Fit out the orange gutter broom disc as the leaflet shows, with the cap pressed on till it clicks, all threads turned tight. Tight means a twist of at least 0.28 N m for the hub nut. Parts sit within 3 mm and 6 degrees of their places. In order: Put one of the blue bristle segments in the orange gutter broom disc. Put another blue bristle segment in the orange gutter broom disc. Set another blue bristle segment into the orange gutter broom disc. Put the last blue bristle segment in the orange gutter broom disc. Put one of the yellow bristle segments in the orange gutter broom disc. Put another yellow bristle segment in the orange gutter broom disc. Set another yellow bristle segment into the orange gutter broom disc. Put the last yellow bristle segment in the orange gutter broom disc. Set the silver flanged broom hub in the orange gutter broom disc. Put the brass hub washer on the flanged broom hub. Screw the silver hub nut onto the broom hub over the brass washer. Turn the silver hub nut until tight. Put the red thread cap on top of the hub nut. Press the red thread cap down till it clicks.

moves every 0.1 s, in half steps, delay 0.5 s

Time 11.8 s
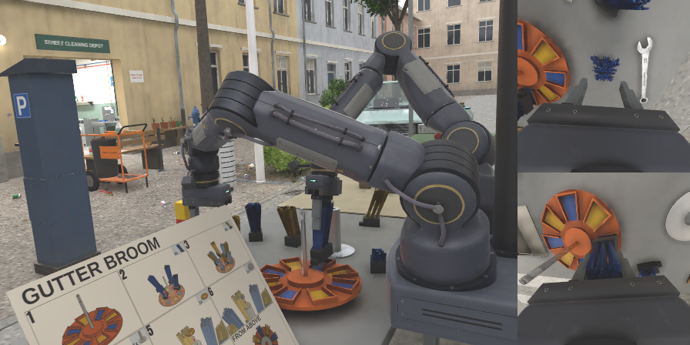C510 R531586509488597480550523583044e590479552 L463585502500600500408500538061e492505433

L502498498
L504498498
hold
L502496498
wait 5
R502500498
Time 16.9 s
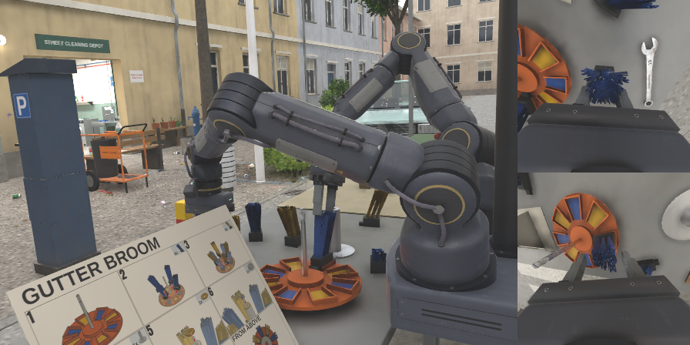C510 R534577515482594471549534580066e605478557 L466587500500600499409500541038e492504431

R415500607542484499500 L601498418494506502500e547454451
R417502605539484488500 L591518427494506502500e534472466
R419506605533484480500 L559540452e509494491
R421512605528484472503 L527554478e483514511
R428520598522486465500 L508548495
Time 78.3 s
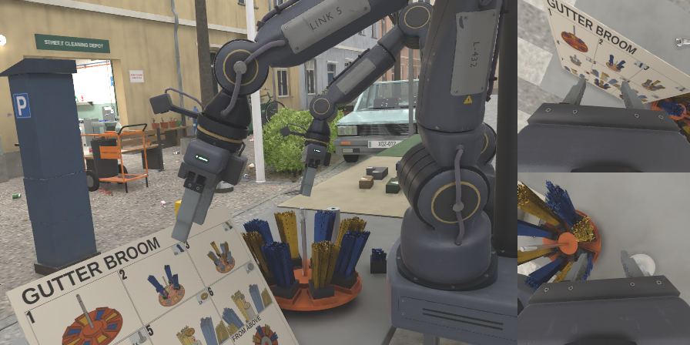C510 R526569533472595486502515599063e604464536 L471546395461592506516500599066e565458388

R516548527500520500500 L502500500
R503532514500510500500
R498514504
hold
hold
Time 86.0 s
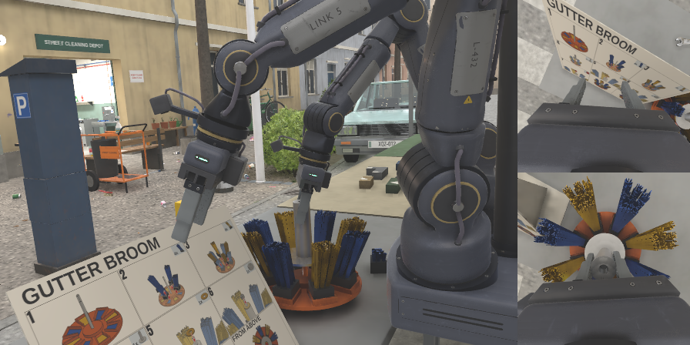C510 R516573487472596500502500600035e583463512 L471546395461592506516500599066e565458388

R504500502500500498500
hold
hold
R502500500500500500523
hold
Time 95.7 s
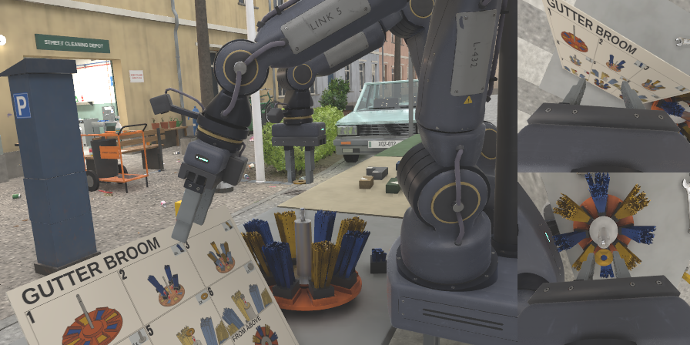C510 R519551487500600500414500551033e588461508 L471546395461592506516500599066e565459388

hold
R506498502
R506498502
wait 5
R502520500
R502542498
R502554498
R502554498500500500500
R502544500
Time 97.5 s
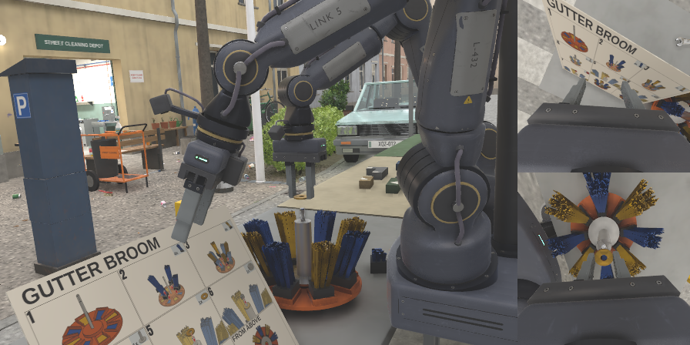C510 R519560487500600500414500551033e583463507 L471546395461592506516500599066e565459388

R502526500
R502522500
R502512500
R504502500
hold
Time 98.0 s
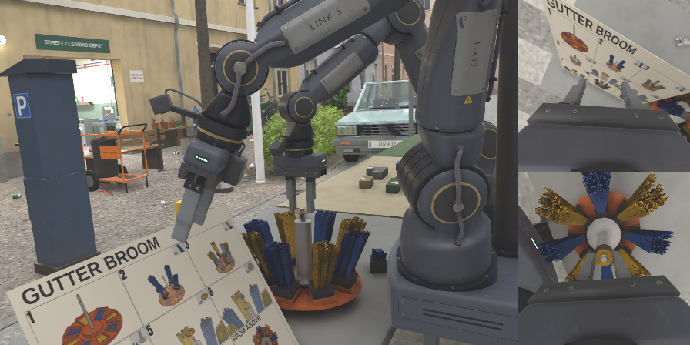C510 R519569487500600500414500551033e580464506 L471546395461592506516500599066e565459388

hold
R502498500500500500515
hold
hold
hold
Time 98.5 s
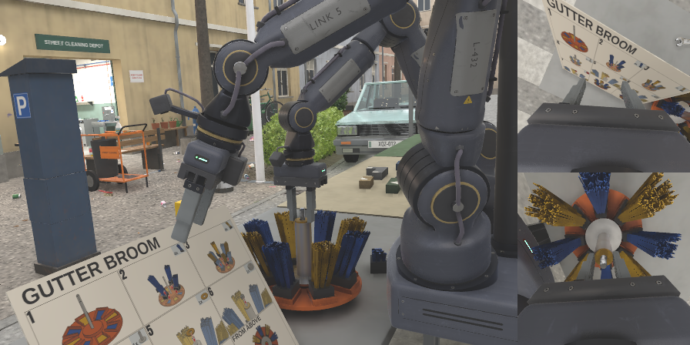C510 R519573487500600500414500551033e577466506 L471546395461592506516500599066e565459388

hold
hold
R504476502
R508452504
R528442526500502502500
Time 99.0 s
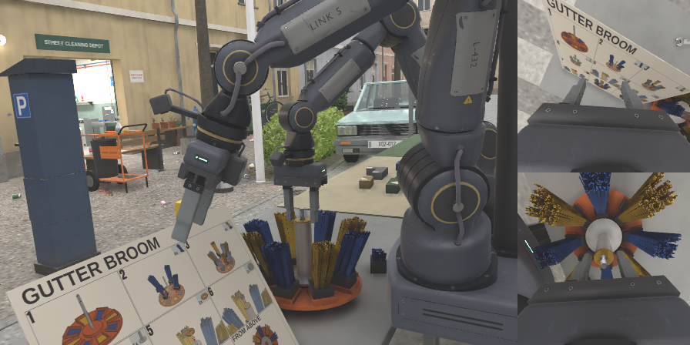C510 R519573487500600500414500551048e577466506 L471546395461592506516500599066e565459388

R553448551502504504497
R577468577505508508500
R591486590507512512500
R594496594507514514500
R594498594507516514496
R594498594507516512500
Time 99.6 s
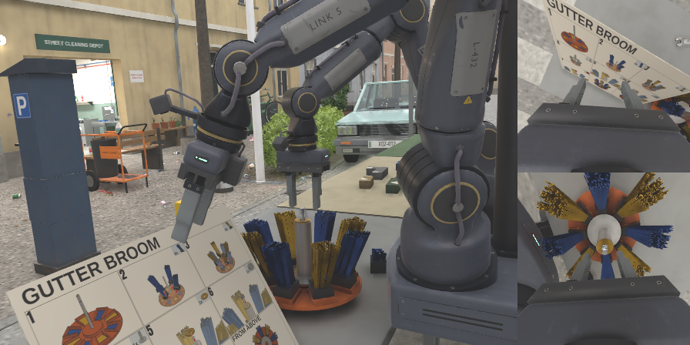C510 R520566488500600500414500552048e583463508 L471546395461592506516500599066e565459388

R596500594505516510500
R596500596503516510500
R598498596504516508497
R596498594502516504500
R598502594500516502500e612538501
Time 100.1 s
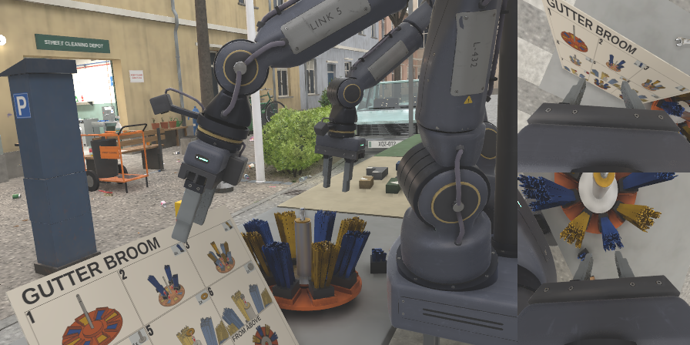C510 R544561513488599506422486561041e611457519 L471546395461592506516500599066e565459388

R595516592498516500500e587532493
R595530590496516498500
R591548586494516494500
R581560577495516492497
R570566566495514490497
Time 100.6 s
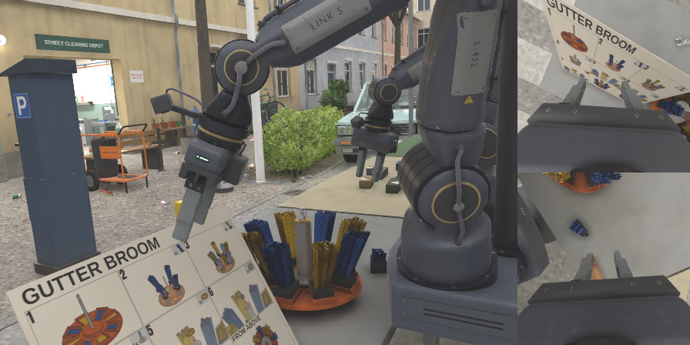C510 R569561537482598510433480571038e644462525 L471546395461592506516500599066e565459388

R559566556495512490497
R551558547497510490497
R543546543498510492500
R540542540498510492500
R542548539496508492500
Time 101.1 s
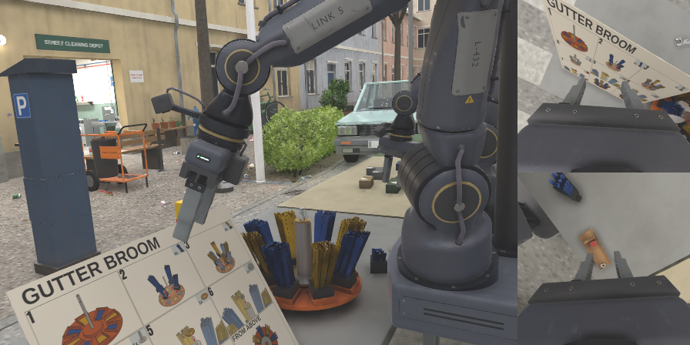C510 R592573557485599507443486581038e654466523 L472546395461592506516500599066e565458388

R544558539495508492500
R544566537495508492500
R536572530496506492500e453552585
R527570520498504496500e469552576
R513554509498504498500e487540553
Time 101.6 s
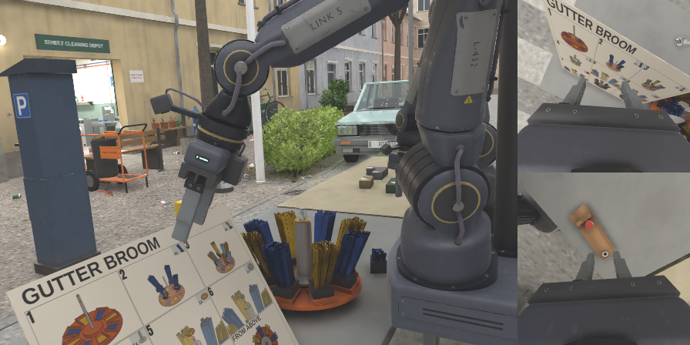C510 R604586568494600504450493586035e620459528 L471546395461592506516500599066e565458388

R506532500e498524530
R502514498
hold
R502498500
hold
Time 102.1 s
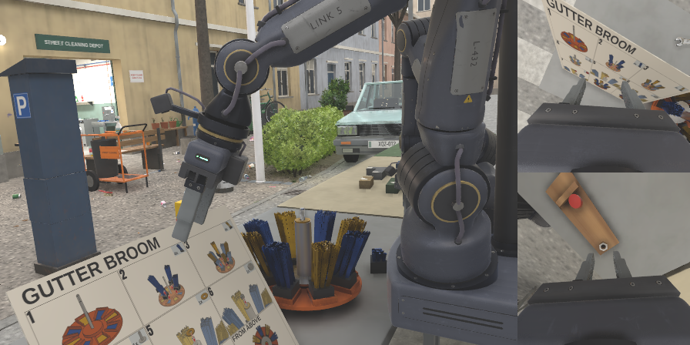C510 R612604576500600500454500589035e606471548 L471546395461592506516500599066e565458388

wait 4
R498500498
hold
hold
hold
R500516498
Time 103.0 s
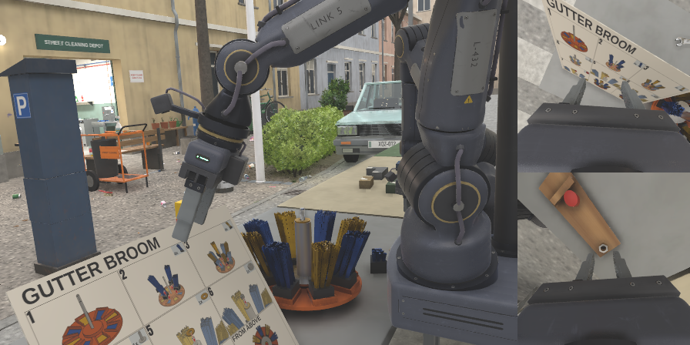C510 R612607576500600500455500589035e606474552 L471546395461592506516500599066e565458388

R498532496
R498540498
R500536500502500500491
R500528498
R500518498
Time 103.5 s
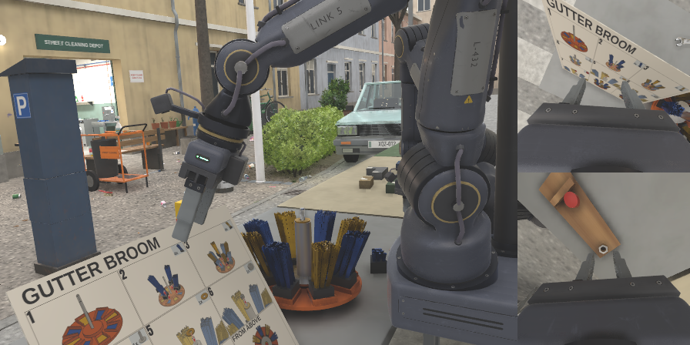C510 R612607576500600500455500589035e605474552 L471546395461592506516500599066e565458388

R500510498
hold
hold
R502498498500500500483
hold
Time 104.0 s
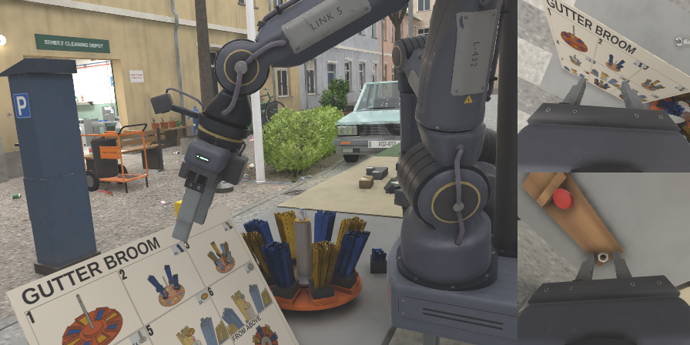C510 R612615576500600500455500589035e606480560 L471546395461592506516500599066e565458388

hold
hold
hold
hold
R502474500
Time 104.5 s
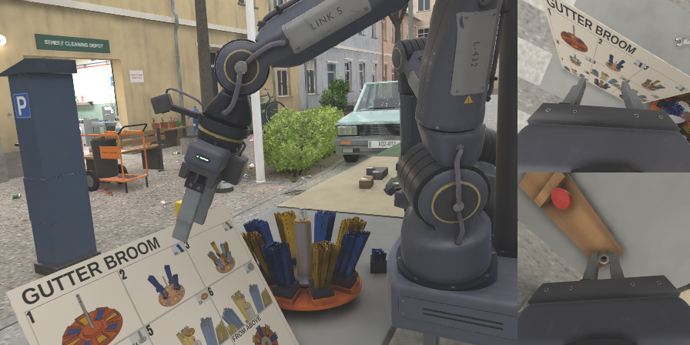C510 R612617576500600500455500589018e607482561 L471546395461592506516500599066e565458388

R500446498500498502500
R492414494502492504500
R481398483504484506500e516422401
R458404463509470513500e541426394
R437420446515456517500
R424440433519446519500
R420452431519446517500
R428464437517452513500
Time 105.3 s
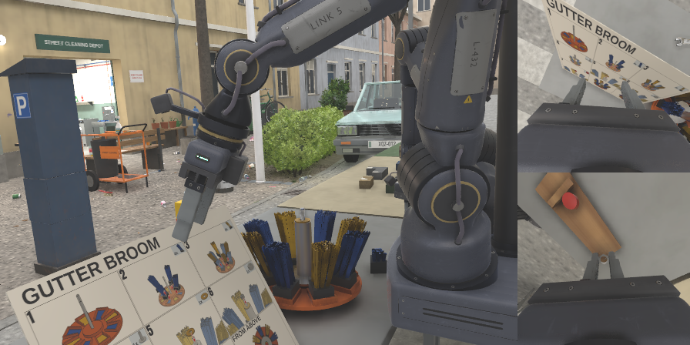C510 R611610576499600500454499589018e607474552 L471546395461592506516500599066e565458388

R441470450513462511500
R449474455514466507500
R449472455514466505500e564510498
R443470450516462503500e548510503
R432462440518454501500
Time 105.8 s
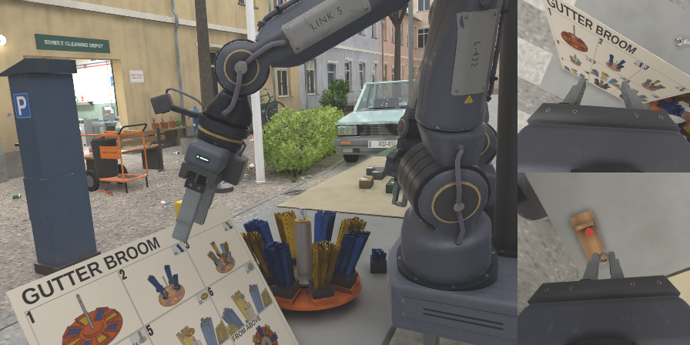C510 R595588562484598511425481563018e623459528 L471546395461592506516500599066e565458388

R416456427520446499500
R415456421518444495500
R415458421517444491500
R417460419515442487500
R421460421511444485500
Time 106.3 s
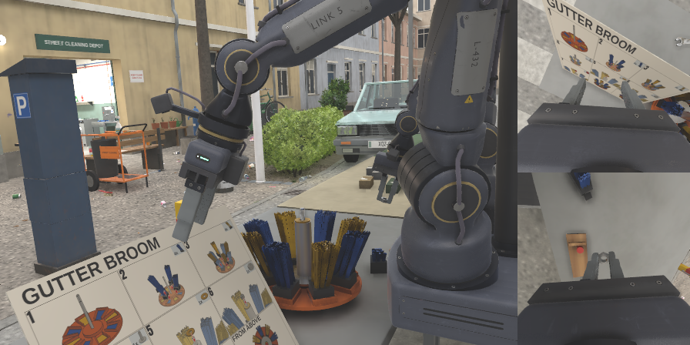C510 R581581550474595516411470534018e637460525 L471546395461592506516500599066e565458388

R421460421507444480500
R421460421503444476500
R425462421500444474500
R425460421498444474500
R427460421494444474500
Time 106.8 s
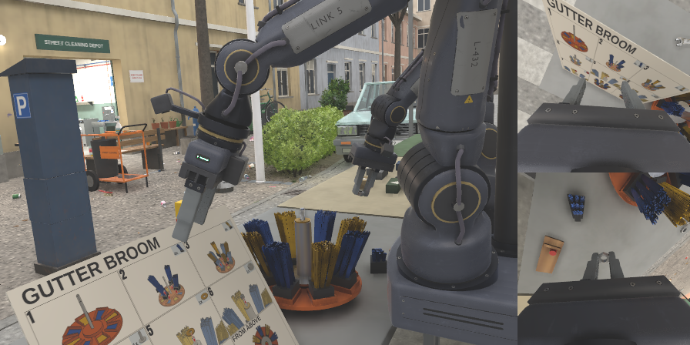C510 R562571533471594518404473488018e630459524 L471546395461592506516500599066e565458388

R427460421491446475500
R423460419489454479500
R427466421491466485500e418518467
R442480434494482494500
R463494452498494498500
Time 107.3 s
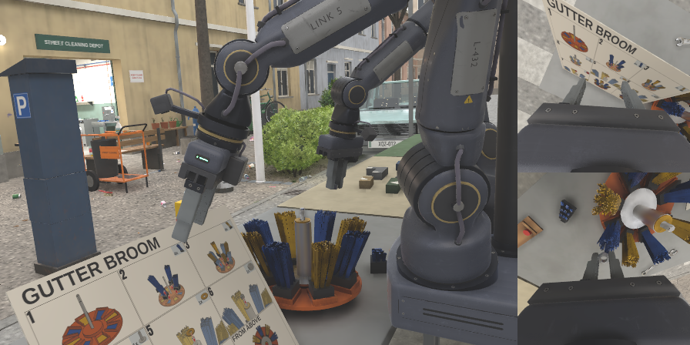C510 R539560511485598510422495437018e610456516 L471546395461592506516500599066e565458388

R487508475
R503516490
R508514498500500502500
hold
R504500500
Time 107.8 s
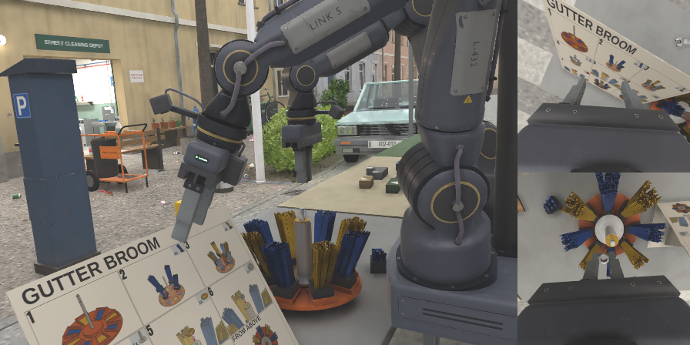C510 R520551491500600500449500414018e589460509 L471546395461592506516500599066e565458388

hold
hold
hold
hold
hold
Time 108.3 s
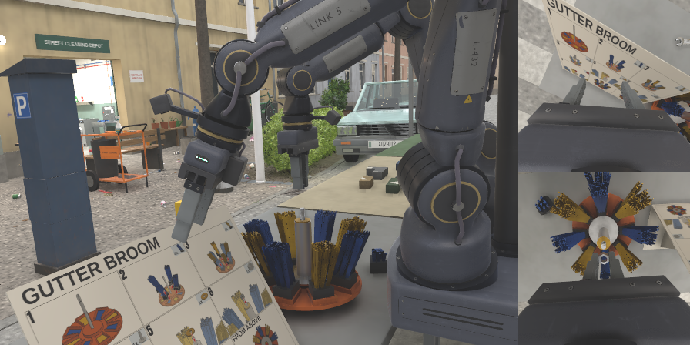C510 R519554487500600500449500414018e586461507 L471546395461592506516500599066e565458388

R504498502
hold
hold
R504500502
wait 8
R504518498
R506538498
R506548500
R504544500
R502532500
R502522500
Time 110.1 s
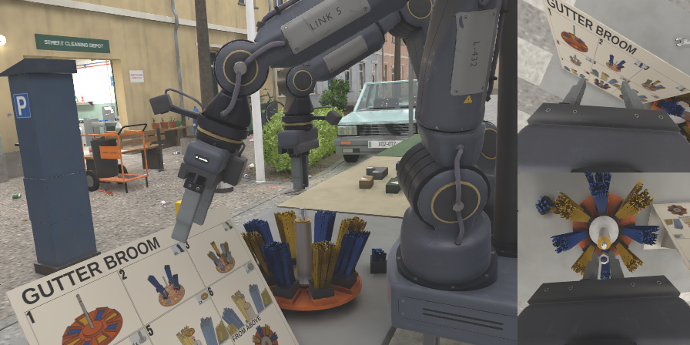C510 R519554487500600500449500414018e586461507 L471546395461592506516500599066e565458388

R504518500
R504520500
R504522500
R502520502
R502512502
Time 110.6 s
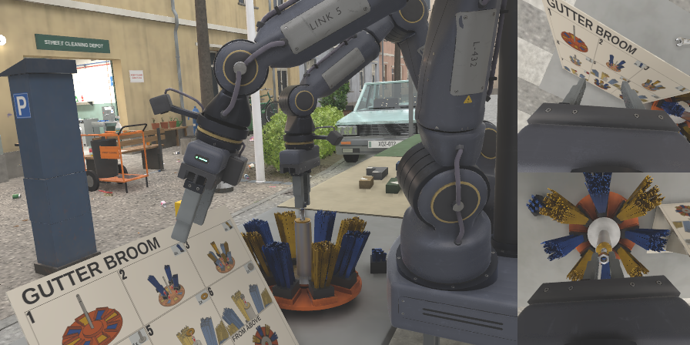C510 R519565487500600500449500414018e582463507 L471546395461592506516500599066e565458388

hold
hold
hold
R502500500500548500500e504498474
R502500500500596500500
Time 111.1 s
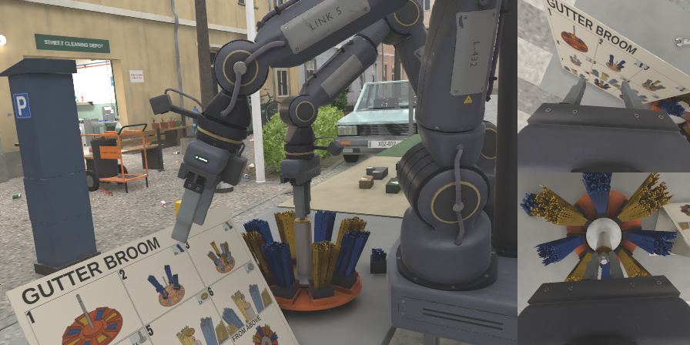C510 R519570487500600500449500414018e579465506 L471546395461592506516500599066e565458388

R502502500500622500500
R502502500500624500500
R500502500500624500500e503500448
R500502502500622500500
R500502502500622500500
R500502502500624500500e503506446
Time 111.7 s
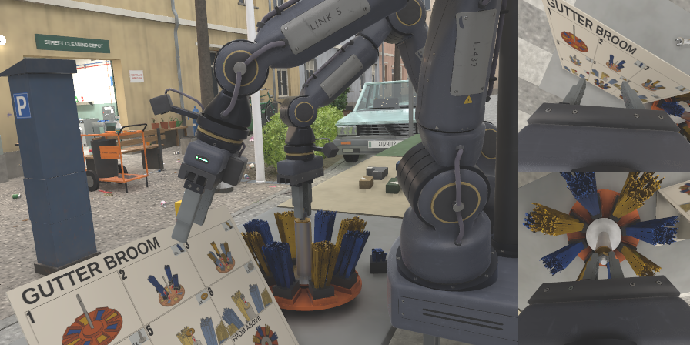C510 R519570487500600500432500427018e580464502 L471546395461592506516500599066e565459388

R500502502500624500500
R500502502500622500500
R500502504500624500500e502514442
R500502504500622500500
R502502504500624500500
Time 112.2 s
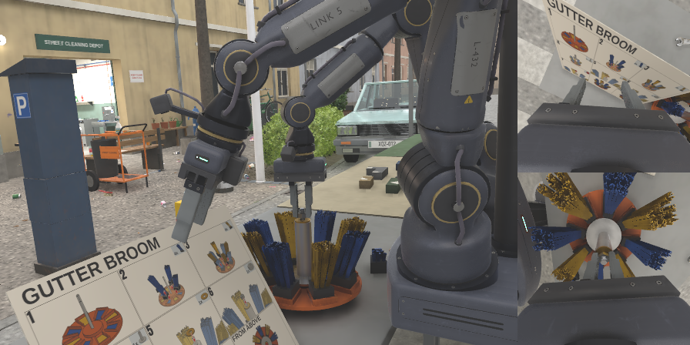C510 R519570487500600500407500537018e581464491 L471546395461592506516500599066e565458388

R502502504500624500500
R502502504500624500500e500526438
R502502504500622500500
R504502504502622500500
R504502504502622500500
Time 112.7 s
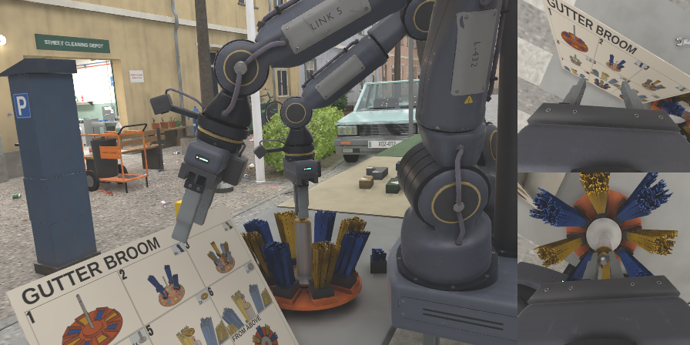C510 R518571487500600500478500598018e582467477 L471546395461592506516500599066e565458388

R504502504500624500500e497540444
R504502504500624500500
R504502504502622500500
R504502502502624500500e493544451
R504502502500622500500
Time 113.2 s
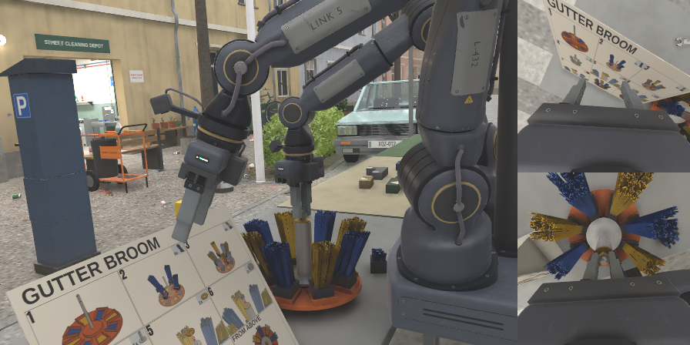C510 R519571487500600500583500556018e582473463 L471546395461592506516500599066e565458388

R504502502500622500500e493548455
R504502502500622500500
R504502500500624500500
R504502500500624498500e492548467
R504502500500614498510
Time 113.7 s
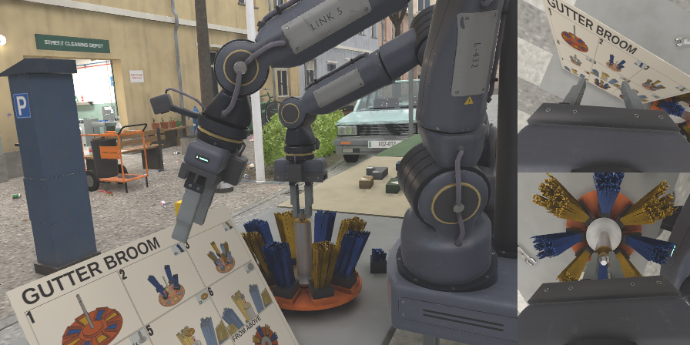C510 R519571487500600500588500452018e581482450 L471546395461592506516500599066e565459388

R504500500500576500500
R504500502500530500500
hold
hold
hold
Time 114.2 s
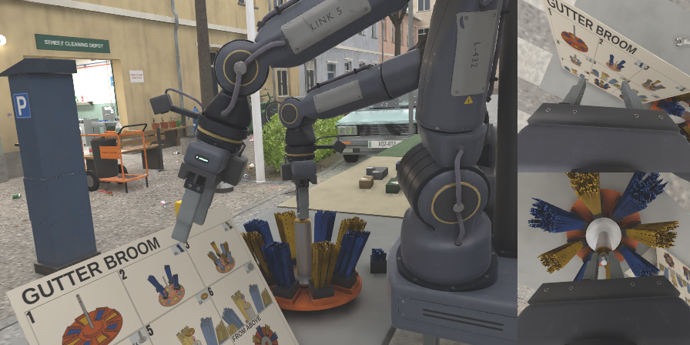C510 R519571487500600500498500400018e580493441 L471546395461592506516500599066e565459388

hold
R502500500
hold
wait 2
R502498500500452500500e502488506
R502498502500402500500
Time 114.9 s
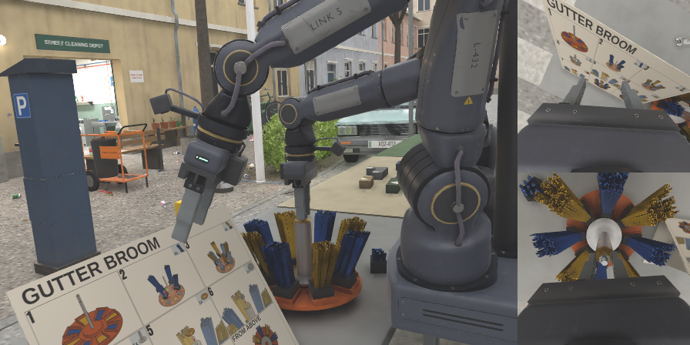C510 R519571487500600500465500406028e579497439 L471546395461592506516500599066e565459388

R502498504500378500500
R502500504500378500500e506458528
R502498502500378500500
R502498500500376500500e506460534
R502498500500378500500
R502500502500378500500e506462540
R500498502500376500500
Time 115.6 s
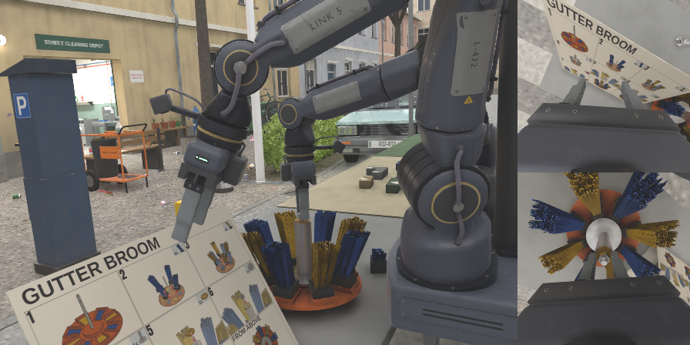C510 R519571487500600500519500402028e580491443 L471546395461592506516500599066e565458388

R500498500500380500500
R502498500498380500500e503466548
R502498500498376500500
R502498500500376500500
R502498498500376500500e501472550
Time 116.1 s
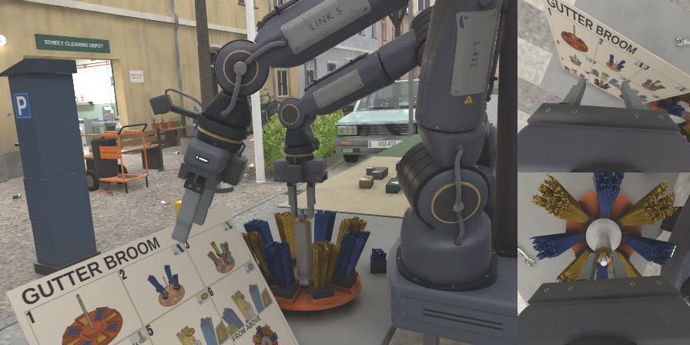C510 R519571488500600500596500472028e581481452 L471546395461592506516500599066e565458388

R502500500500378500500
R502500500500380500500
R502498500500378500500e499480552
R504498500500378500500
R504498500500378500500
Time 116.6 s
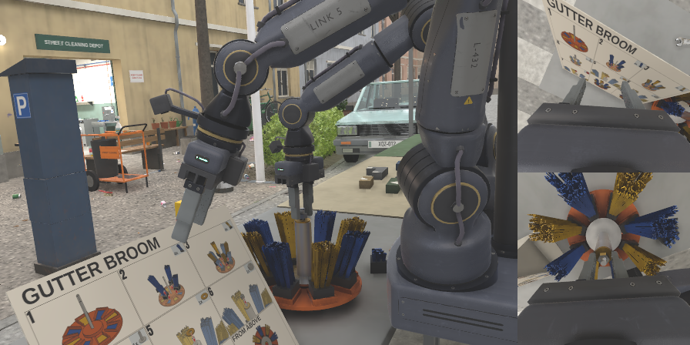C510 R519571487500600500570500571028e582472465 L471546395461592506516500599066e565459388

R504498500500380500500e497490552
R504498500500376500500
R504500500500376500500
R504500502500378500500e493496548
R502498502500384500484
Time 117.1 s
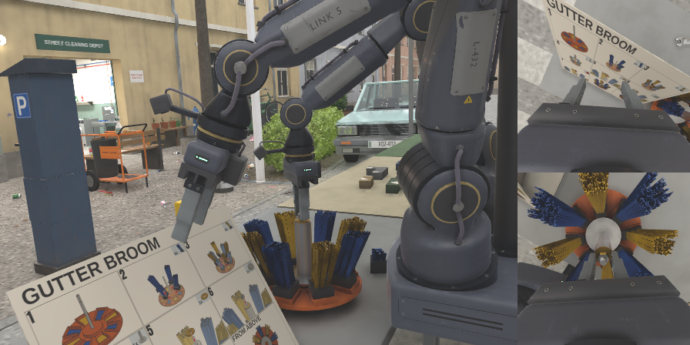C510 R519571487500600500468500595028e581466479 L471546395461592506516500599066e565458388

R502498500500426500500
R502498500500472500500
hold
hold
hold
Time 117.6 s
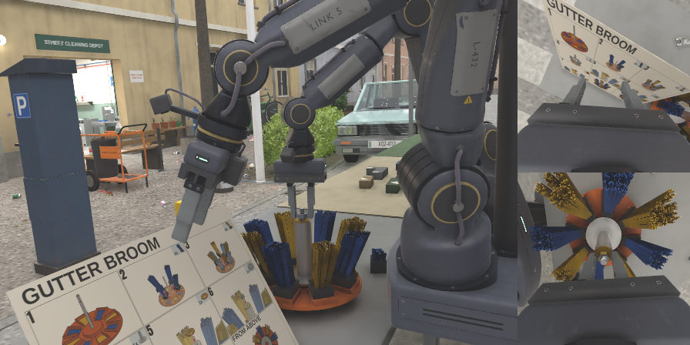C510 R519571487500600500401500517028e580464493 L471546395461592506516500599066e565458388

R502498500498510500500
R502500500498550502492
R502500500500594502500e507502458
R502500500500616500500
R502500500500620500500
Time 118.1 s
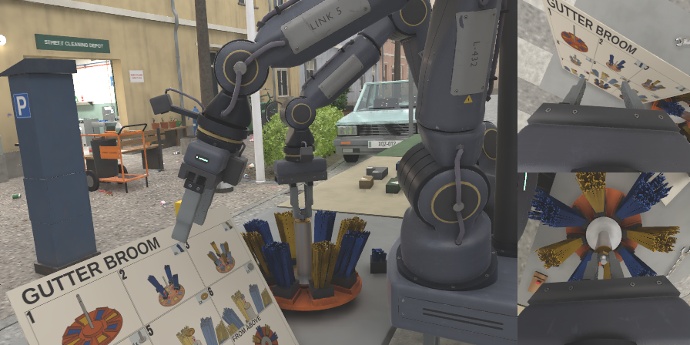C510 R519571487500600501402500483019e580464496 L471546395461592506516500599066e565458388

R502500500500622500500e505506444
R502500500500626500500
R502500502502624500500
R502500502502624500500
R500500502500622500500e502520440
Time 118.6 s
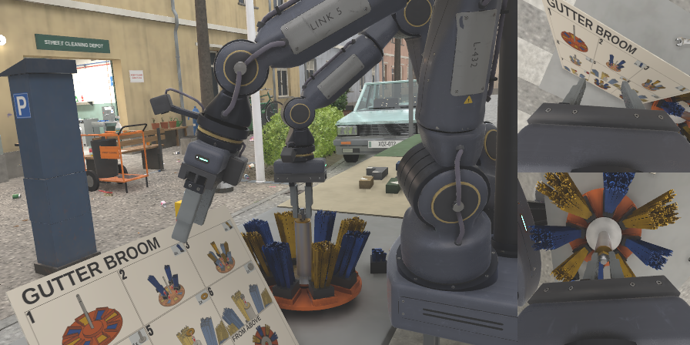C510 R519571487500600500404500526018e581464490 L471546395461592506516500599066e565459388

R500500502500624500500
R500500502502624500500
R500500502502622500500e500528442
R502500504502622500500
R502500504502624500500e498536442
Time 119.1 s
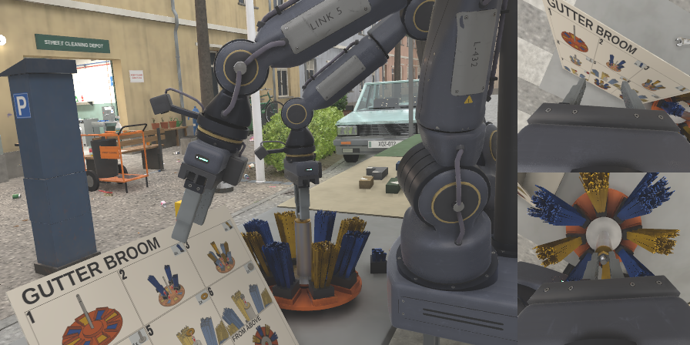C510 R519571487500600500489500599018e582467477 L471546395461592506516500599066e565458388

R502500504502624500500
R502500504502622500500e497542446
R502500504502624500500
R502500504502624500500
R504500504502622500500e493546453
